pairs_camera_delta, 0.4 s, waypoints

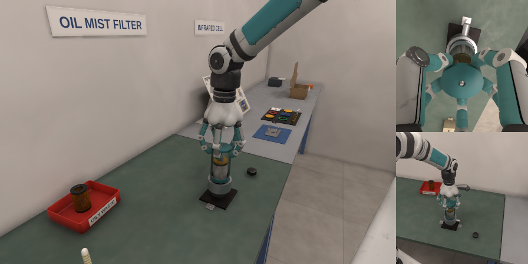R 68 52 661, -1 92 40, 29 38 -88, 52, tips 0 -34 146, 33 -11 146, 20 28 146, -20 27 145, -32 -10 146. Base. Camera 483, 1 -91 -40

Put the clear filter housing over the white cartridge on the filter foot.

position x=+0 y=+9 z=+4 rotation rx=+0.1 ry=+0.0 rz=+0.1 grip=-15 thumb thumb_x=+0 thumb_y=+16 thumb_z=-6 index index_x=-21 index_y=+6 index_z=-9 middle middle_x=-13 middle_y=-18 middle_z=-9 ring ring_x=+13 ring_y=-17 ring_z=-9 little little_x=+20 little_y=+7 little_z=-9 | base forward=+0 left=+0 turn_left=+0.0
